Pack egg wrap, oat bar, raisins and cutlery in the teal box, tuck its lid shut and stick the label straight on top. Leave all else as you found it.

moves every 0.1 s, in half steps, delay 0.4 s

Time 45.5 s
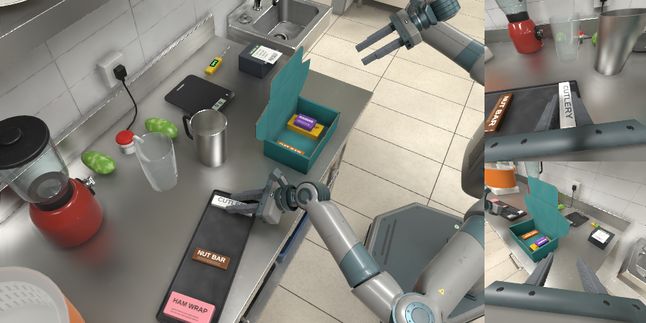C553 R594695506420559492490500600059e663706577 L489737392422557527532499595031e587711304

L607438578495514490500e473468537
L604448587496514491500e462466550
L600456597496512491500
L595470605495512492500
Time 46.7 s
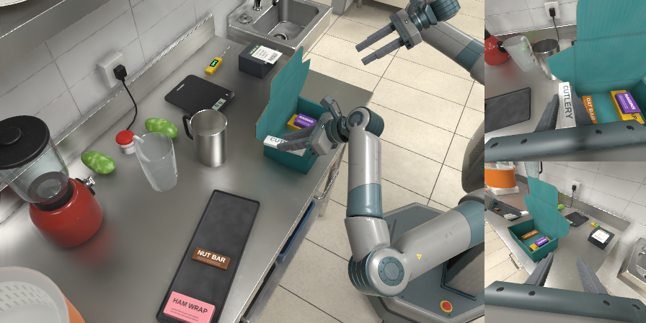C553 R594695506420559492490500600059e663706577 L530714433435567536548501588031e569698332

L531500552499504497500
L520500529
hold
hold
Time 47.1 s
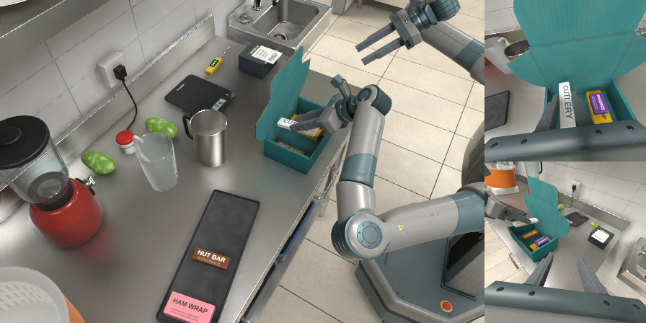C553 R594695506420559492490500600059e663706577 L540714451438569537552501585031e563695349

hold
hold
hold
hold
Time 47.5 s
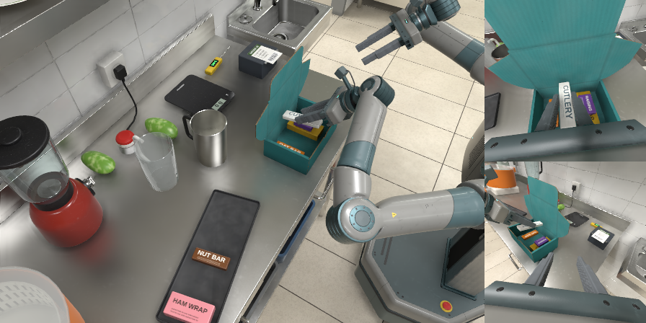C553 R594695506420559492490500600059e663706577 L543715456439570538553500585031e562695353

L501498498
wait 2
L499518497
L499540497
L498568499499500497500
L497584501498500496500
L496592502
L497588501498500496500e501550494
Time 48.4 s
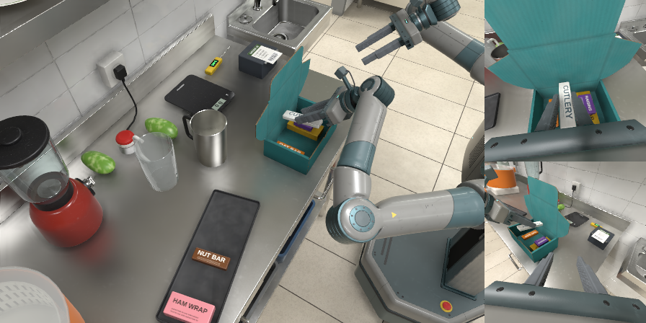C553 R594695506420559492490500600059e663706577 L543716456439570538553500585031e562697353

L498574499e502540492
L501558498
L503544499
L503534499
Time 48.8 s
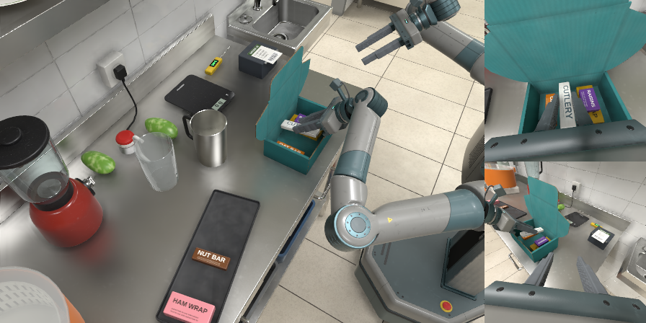C553 R594695506420559492490500600059e663706577 L542729456440571537553500585031e562705352

hold
L500512500500500500506
L500502500
hold
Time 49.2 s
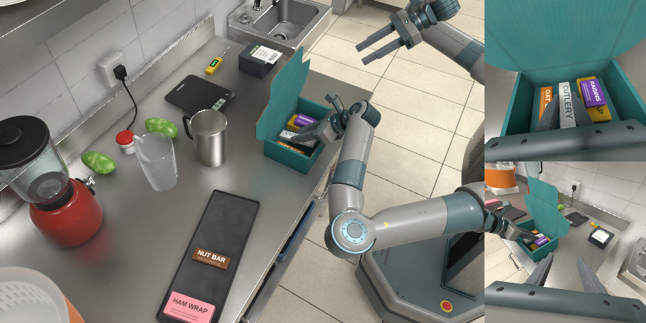C553 R594695506420559492490500600059e663706577 L542739456441572537553500585032e563710351

hold
hold
hold
R498498499500496500500 L503476499
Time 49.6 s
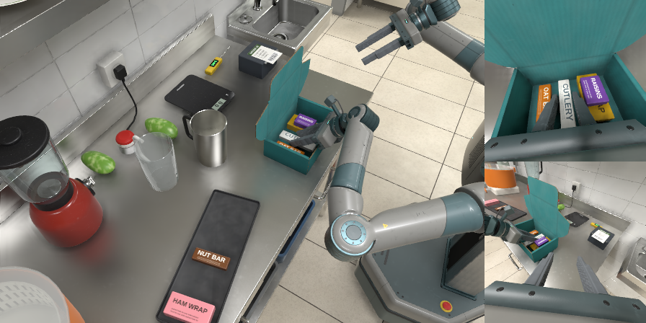C553 R594695506420559492490500600059e663706577 L542741456441572537553500585038e563711350

R492500498501494498496 L503452499
R486502496502490497500 L503414499
R482504496503486495496 L501390498
R475504494504482493500 L497374493498504499500e500426504
R473504495504478493496 L492374486496512500497e505426491
R468506495506478494500 L483400471489522498500e512438470
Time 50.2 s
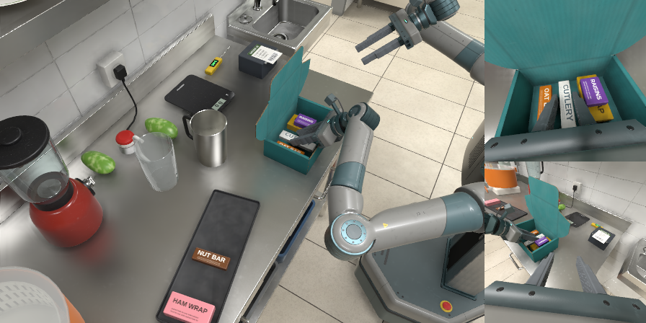C553 R594695506420559491488500599055e663706577 L542737456441572537553500585038e563707351

R466506493506476494495 L472432457485532498500
R466506493507476493500 L466458449482540496500
R465506492505476491496 L463470446482544496496
R466506493505476491500 L463474446482544496500
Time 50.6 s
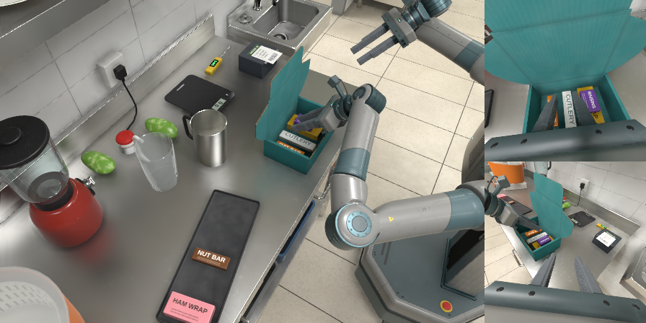C553 R589696505424563484478498598047e663708576 L541718455443573538556501583035e563696350

R466506493505476491496 L465474446482544496500
R468506495507476493500 L465474446482544496500
R467506496507476493495 L464474445480544497496
R468506495507476493500 L464476445480544497500
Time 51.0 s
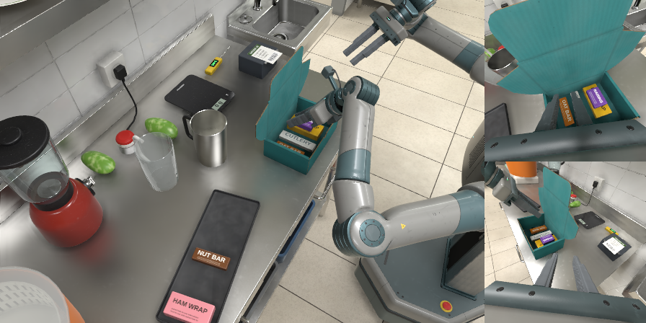C553 R583697504429567476465496594038e660709575 L535711447453578541572507569031e566693341

R467506496505476491496 L465474443480544497500
R467506496505476491500 L465474443480542497500
R469506497504476493497 L465474443480542497496
R469506497506476494500 L465476443479544496500
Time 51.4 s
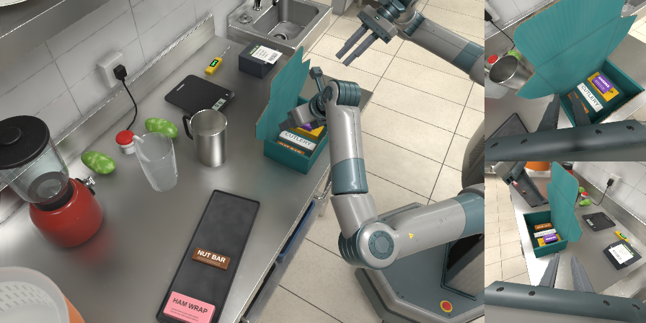C553 R578699503436571469452495588029e657709573 L529707438465583543587512548027e568692336

R468506502506476494500 L465476443479544496500
R468504506507476493500 L465476446479544496500
R469502509505476491500 L465478450480544497497e494458536
R470500514505476491500 L465482465480544497500e496448545
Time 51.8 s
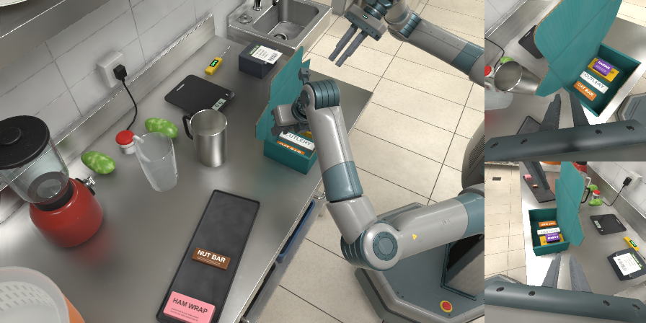C553 R572700503445575463440495580022e652709569 L523703429477588541596514524023e568689337

R471500517505476491500 L466486479480544497500e496440556
R471500520507476493500 L468490499480542497500e491440576
R473498521506478494500 L469494512479542496500e495442588
R477498519506482494500 L470498519480542497500e493444599
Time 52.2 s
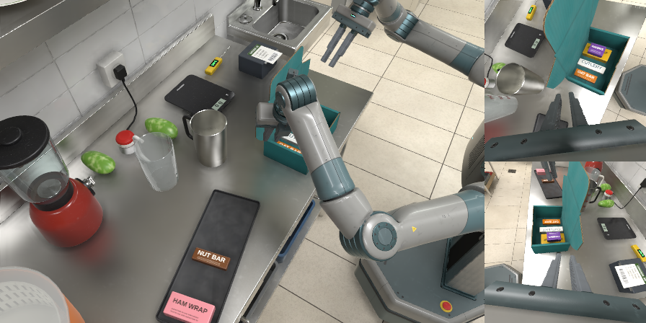C553 R566701504454578459430496571022e648706566 L516700420489593535599512498020e567683342

R481498516503484495500 L470498522480542497500e497446608
R484498514503486495500 L474498519482538498500e501452606
R488500512502488497500e490478489 L478498517484534499500e503458603
R490500508503492499500e496476495 L484498511488526500500
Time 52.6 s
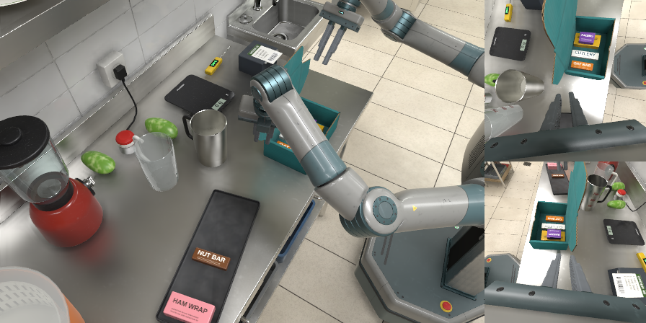C553 R561701507463582456421497561022e643703562 L510699420499597526596508473020e567673354

R494498506503494499500e501476498 L489496507490518501500
R498496503e499484497 L495496504494510501500
Re499494497
hold
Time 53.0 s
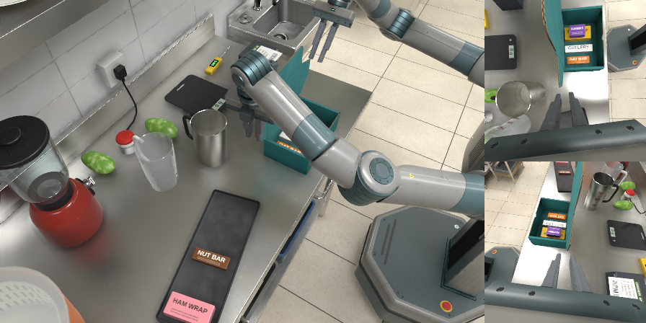C553 R558702509469583454416499554022e641699560 L506699423505599516588503453020e567666369

hold
hold
hold
hold
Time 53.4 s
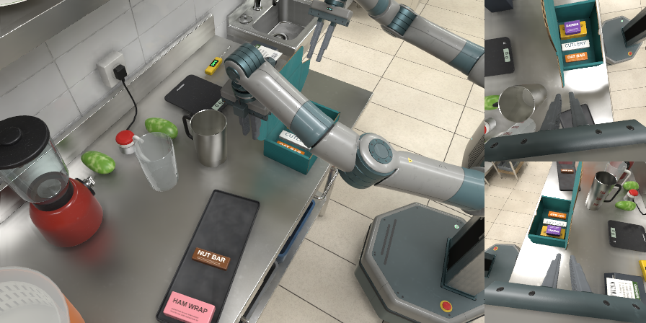C553 R557701510470584454415498552022e642697560 L504699424506599513585502447020e567665374

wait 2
R494502487500502500497 L513504513
R487506476498502499494 L520508524498498499496
R478510463 L526510537
R476510459 L529510541
R478508463 L527508540
R482506468 L524508534
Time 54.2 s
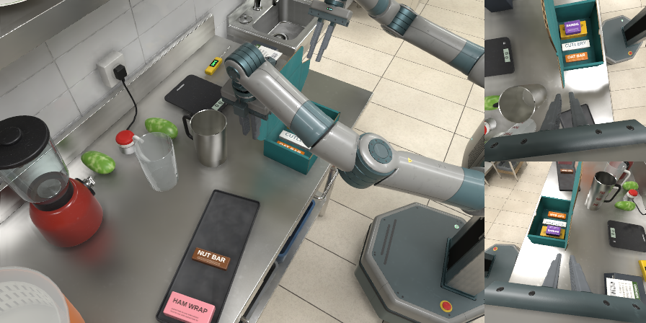C553 R557702509470584454415498553016e642697560 L505699425506599513585502447020e567665374

R490504478 L518504520
R496502488500500500497
R500500496500500500497
R503498499500500500496 L504498500500500500494
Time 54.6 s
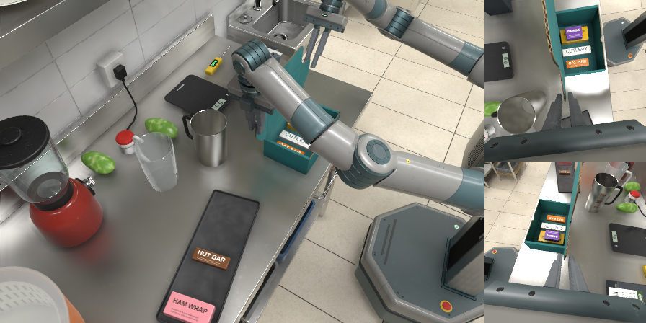C553 R553704502470584454415499553016e637697555 L509702431506599512585501448016e567667374

hold
R504498500500500500497 L503498499500500500497
R503498499
R502498501502500501497 L503498499500500500497
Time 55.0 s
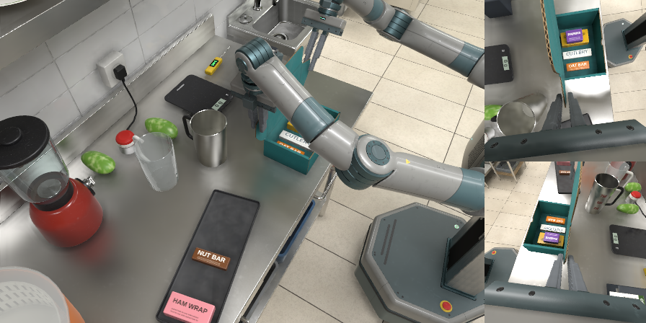C553 R552704501471584454415499553008e637697554 L510702433506599512585501448009e567667374

hold
hold
R503498499500500500504 L504498500500500500504
hold
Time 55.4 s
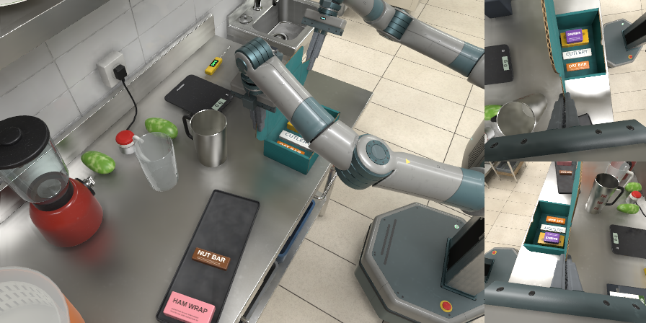C553 R552704501471584454415500553002e637697554 L510702433507599512585501448002e567667374

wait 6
R503496499
hold
hold
R508496495500510500500 L506496499500492500500
R511496493502520501500 L509496496502482501500
R516498489502532501500 L516496493502470501500
R520498486502542501500 L521496492502460501500
R522498483500548500500 L523496493500454500500
R520498482500550500500 L525496494501450498500
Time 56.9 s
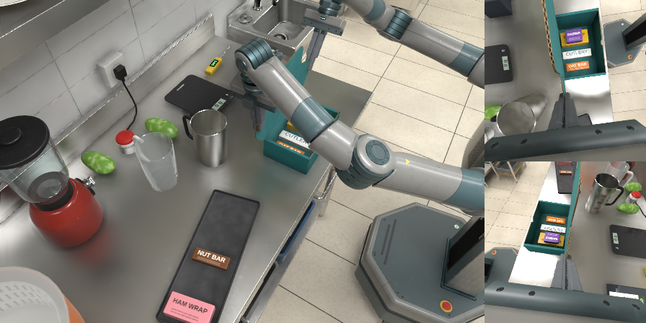C553 R552704500470584455417500555002e637697555 L510702433507599512586500450002e567667373

R519498481500550500500 L526498495501448498500e502494466
R517498480500550500500 L526498495501448498500
R516498477500550500500 L527498498501448498500
R515498476498550499500 L526498500501450498500
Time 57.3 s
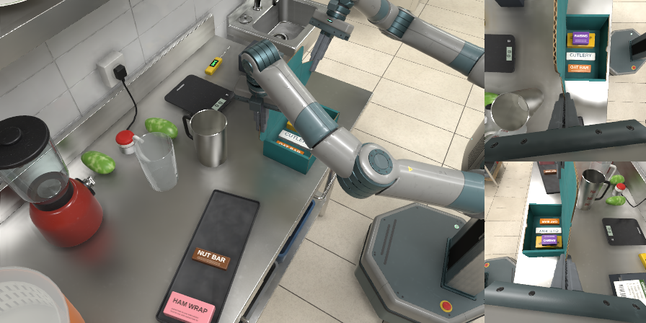C553 R555704498459584463431499573002e641698559 L513702431503599514595501469002e567667366

R513500475498550499500e478486475 L527498502501450498500
R510498476498550499500 L527498502500450500500
R509498475500550500500 L527496505500450500500
R507498474500550500500e478460468 L526496507500450500500
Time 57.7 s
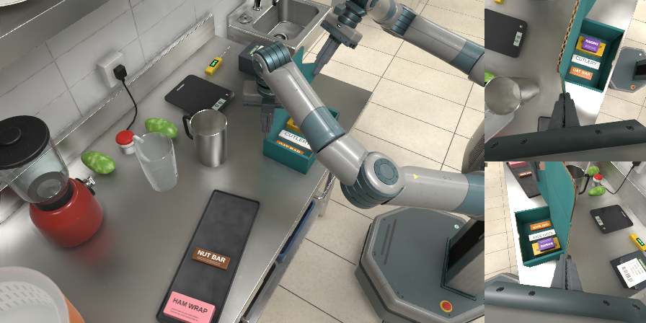C553 R557704495450583476455499589002e641696559 L516702431499599515600501498002e568666359

R507498474502550501500e480446467 L528496508502450501500
R507500474501550503500e487434468 L527498510503450502500
R505500473502548504500e485432463 L527498510505450503500
R505502473502548504500e487424457 L528500512505450503500
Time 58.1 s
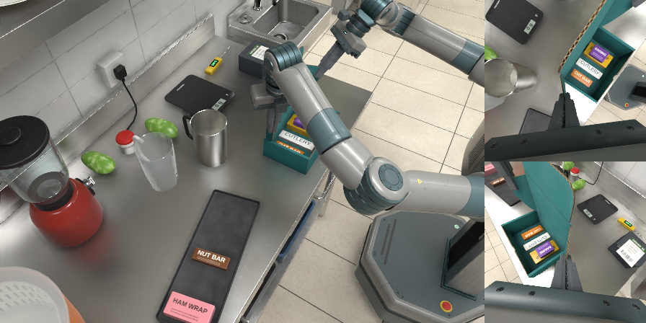C553 R558704491445583490481499598002e637692554 L520702431495599514597501526002e569665356

R503502472501548506500e488414448 L526500511505450503500
R502502473501548506500e489410442 L525500513505450503500
R501502472502548508500e486426439 L525500513507452507500
R502504473504546512500e483436433 L528502512511454509500
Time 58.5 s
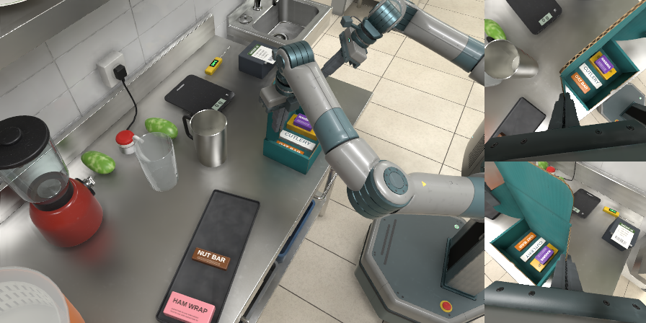C553 R559704487443582505506499600002e636684551 L523702432491599513587501549002e570664354

R505510473507542519500e487436433 L530508509515458514500
R508514472510538525500e494428430 L532512505519462519500
R511520474512534531500e496430427 L531516503522466525500
R515522476514528534500e495436424 L532520501525472527500
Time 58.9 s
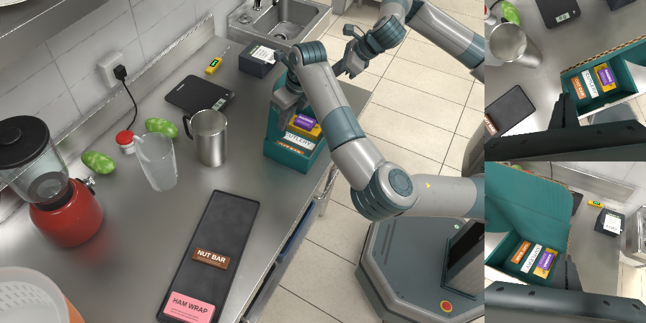C553 R559705482444580523537499593002e633668539 L527703434484598513568501574002e571662351

R517526480519520538500e495444424 L531524496527482533500
R519532484523510540500e494454426 L529530492527490536500
R522536488524502541500e492464425 L528534489525498539500
R522536490528496538500e490466417 L526536488523504540500
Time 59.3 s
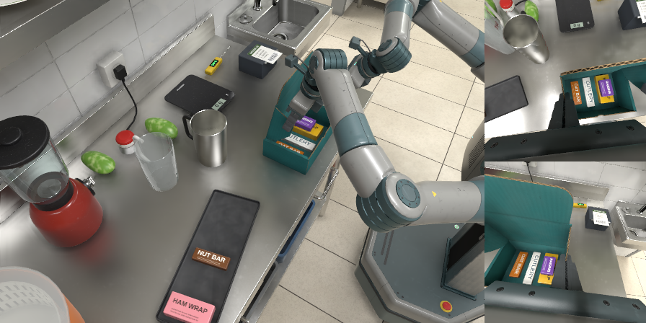C553 R559707478441570540556501583002e632656528 L532705435469593518550499587002e574664342

R522538495531492538500e483482417 L523536486520508540500
R521538496533490534500e474502420 L518536485517512541500
R517534499529490529500e472518436 L515534488513512536500
R513526501524492522500 L511526493508510529500
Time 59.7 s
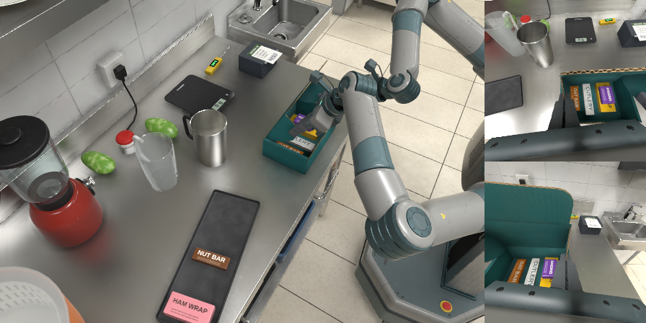C553 R562713475430550551561505579002e631649516 L536710433449581530545496589002e577670329

R509516501515494514500 L509514496504506517500
L507506500
hold
hold
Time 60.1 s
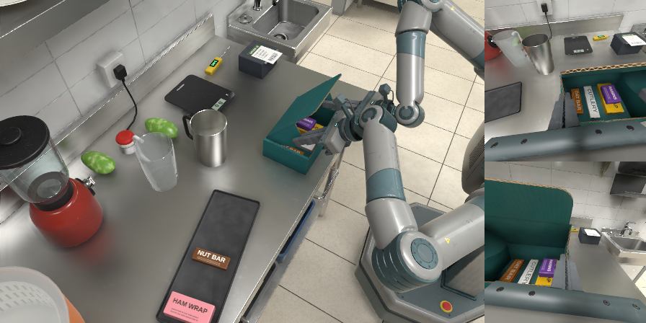C553 R565719475419527553555503583002e628649505 L538716431434564540551498586002e579679319

hold
L503498502498502499513
hold
hold
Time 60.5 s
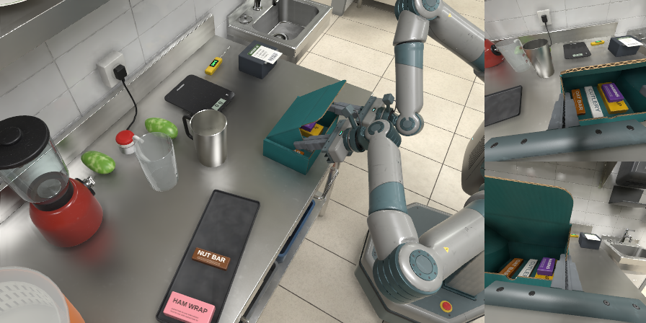C553 R565720475417521552554501584002e627650503 L538718430432559542552499585002e580681318

hold
L503496499
L515486491
L529474483
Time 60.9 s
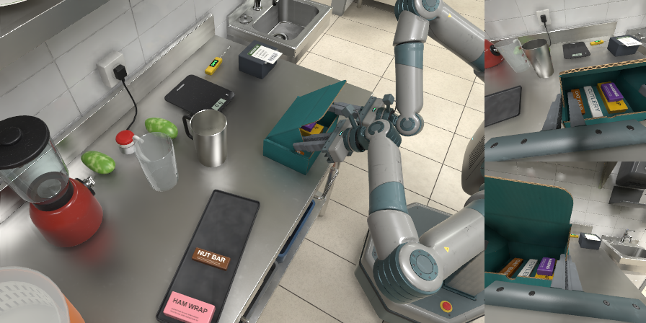C553 R565720475417521552554501584002e627651503 L539718431432560543553500585015e580681318

L542458474500504500500
L542448470500508500503
L523444470500522500500e547500439
L501444472500534500504
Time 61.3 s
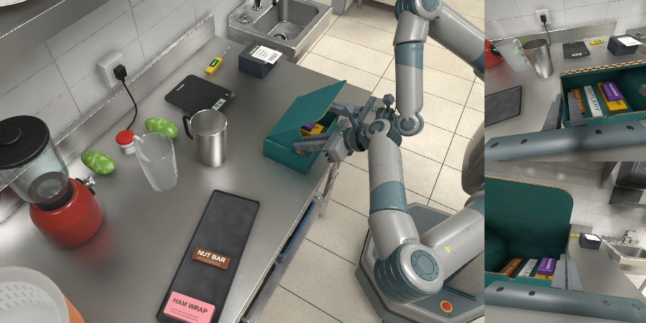C553 R565720475417521552554501584002e627651503 L540717429432560543553500585015e581681317

L482444475500542500500
L475444475503546499500
L474442477502548501500
L474440477502548501509
